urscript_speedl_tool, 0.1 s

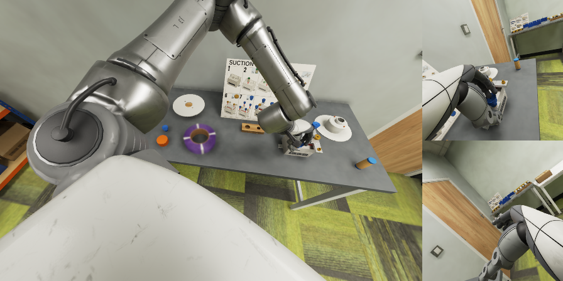R 576 295 -108, 34 17 92, 94 -6 -34, 104, tips 9 -10 133, 25 112 135, 7 113 135, -11 113 131. L 348 479 293, 31 94 -15, -86 21 -47, 39, tips 14 -23 134, 25 -79 135, 7 -78 134, -11 -44 71. Base. Head 38 57. Camera 621, 0 83 55, 100 0 0

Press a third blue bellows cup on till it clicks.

speedl(in_tool([0.000, 0.000, 0.000, 0.00, 0.00, 0.00]), a=5) # right
rq_move(0) # right
set_thumb([0.000, 0.000, 0.000]) # right
set_index([0.000, 0.000, 0.000]) # right
set_middle([0.000, 0.000, 0.000]) # right
set_ring([0.000, 0.000, 0.000]) # right
speedl(in_tool([-0.012, 0.011, -0.069, 0.12, -0.06, -0.19]), a=5) # left
rq_move(150) # left
set_thumb([-0.002, 0.010, 0.000]) # left
set_index([-0.003, -0.014, 0.001]) # left
set_middle([0.000, -0.019, 0.003]) # left
set_ring([0.000, 0.000, 0.000]) # left
set_base([0.000, 0.000, 0.00])
set_head([0.00, 0.00])
